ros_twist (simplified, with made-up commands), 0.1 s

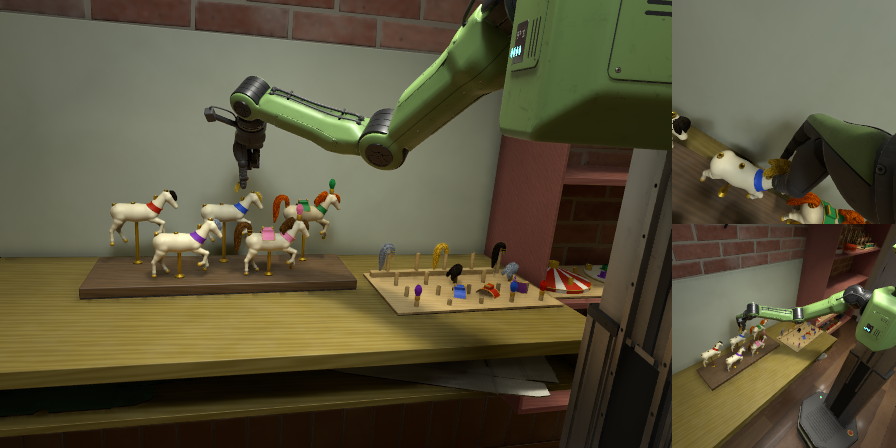R 526 -590 222, 0 -8 -100, 20 -98 8, 12, tips 15 28 124, 15 64 125, 7 45 63, -10 43 56. Base. Camera 305 502 412, 0 -97 -25, -100 -2 7

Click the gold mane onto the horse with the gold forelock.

twist: {linear: {x: 0.004, y: -0.002, z: -0.040}, angular: {x: 0.00, y: 0.00, z: 0.00}}
gripper: {position: 0.000}
thumb: {thumb_x: 0.000, thumb_y: 0.000, thumb_z: 0.000}
index: {index_x: 0.000, index_y: 0.000, index_z: 0.000}
middle: {middle_x: 0.000, middle_y: 0.000, middle_z: 0.000}
ring: {ring_x: 0.000, ring_y: 0.000, ring_z: 0.000}
cmd_vel: {linear: {x: 0.000, y: 0.000}, angular: {z: 0.00}}
